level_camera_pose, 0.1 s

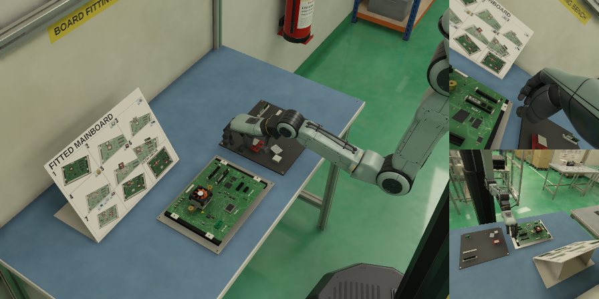R 41 1296 1269, -26 96 14, -78 -29 56, 13, tips 19 40 148, 30 72 149, 8 72 150, -13 48 79. Camera 1387, 0 72 70, 100 -1 0
R510824567474596514422471556013t500500500i500500500m500500500r500500500

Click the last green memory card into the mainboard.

R515824579471594519424465555013
